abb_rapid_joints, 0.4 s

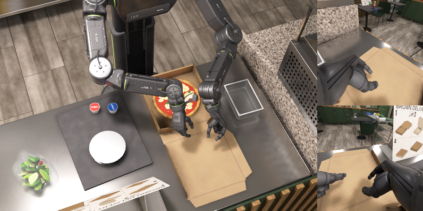R joints 71 19 -85 81 37 -69 124, 634 -4 102, 21 50 -84, 74 -64 -20, 14, tips 13 21 104, 13 58 106, 5 37 63, -8 34 55, -18 33 50. L joints 59 19 -64 72 28 -69 129, 686 75 91, 40 -55 -73, -47 -81 35, 14, tips 13 -21 104, 13 -58 105, 5 -37 62, -8 -34 55, -18 -33 50. Torso joints 832. Base. Camera 1406 -475 1736, -48 20 -85, 36 93 2
T_ROB_R: MoveAbsJ [70.6,18.6,-84.9,81.0,37.0,-69.4,123.8], vmax, fine, tool0;
T_ROB_R: g_MoveTo 13.8;
T_ROB_R: Set_thumb [12.8,21.0,104.5];
T_ROB_R: Set_index [12.7,58.0,105.7];
T_ROB_R: Set_middle [5.2,36.7,62.7];
T_ROB_R: Set_ring [-8.1,34.3,55.4];
T_ROB_R: Set_little [-17.7,33.1,50.2];
T_ROB_L: MoveAbsJ [58.7,19.0,-64.1,71.8,28.0,-69.4,129.0], vmax, fine, tool0;
T_ROB_L: g_MoveTo 13.8;
T_ROB_L: Set_thumb [12.7,-21.1,104.5];
T_ROB_L: Set_index [12.6,-58.2,105.2];
T_ROB_L: Set_middle [5.4,-36.8,62.4];
T_ROB_L: Set_ring [-8.4,-33.8,55.4];
T_ROB_L: Set_little [-18.0,-33.2,49.6];
Set_torso [832.2];
Set_base [0.0,0.0,0.0];

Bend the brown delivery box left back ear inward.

T_ROB_R: MoveAbsJ [71.9,16.2,-90.3,84.0,29.5,-66.5,115.7], vmax, fine, tool0;
T_ROB_R: g_MoveTo 14.2;
T_ROB_R: Set_thumb [12.8,20.8,104.5];
T_ROB_R: Set_index [12.7,57.6,105.6];
T_ROB_R: Set_middle [5.2,36.8,62.7];
T_ROB_R: Set_little [-17.6,33.1,50.3];
T_ROB_L: MoveAbsJ [58.9,20.6,-59.7,69.0,34.5,-71.3,127.8], vmax, fine, tool0;
T_ROB_L: Set_thumb [12.2,-20.5,104.7];
T_ROB_L: Set_index [12.7,-58.8,105.8];
T_ROB_L: Set_middle [5.3,-36.9,62.5];
T_ROB_L: Set_ring [-8.5,-34.0,55.5];
T_ROB_L: Set_little [-17.8,-33.2,49.7];
Set_base [-0.1,0.0,0.0];
